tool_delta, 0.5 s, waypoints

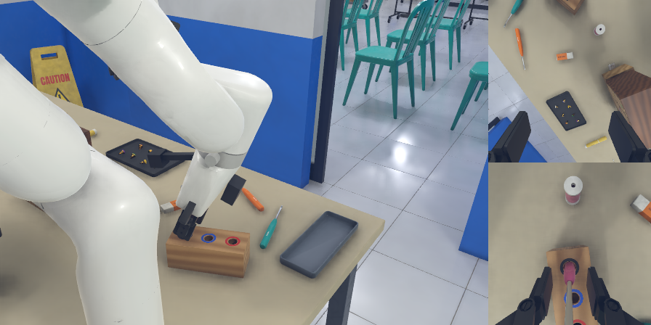R -88 454 628, -36 93 12, 32 0 95, 42. L -195 242 821, 8 100 -3, -91 6 -42, 89. Camera 549, 0 48 88, 100 -1 0

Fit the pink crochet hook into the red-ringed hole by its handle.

R499500503500500500460
